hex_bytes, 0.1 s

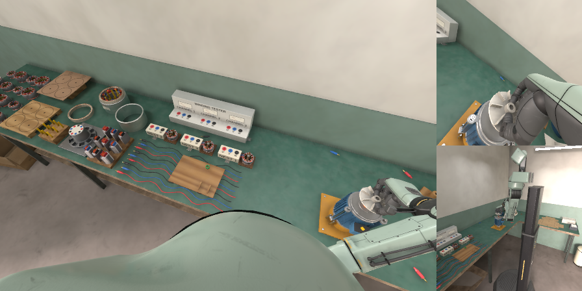R 563 682 244, 0 100 3, 35 -3 94, 11, tips 22 35 129, 23 77 130, 8 54 76, -14 51 68. Base. Head 19 54. Camera 923, 0 81 58, 100 0 0

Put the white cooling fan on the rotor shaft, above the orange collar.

7F57FD802800800800FFF800800800800800800800800800800800800800800800800800
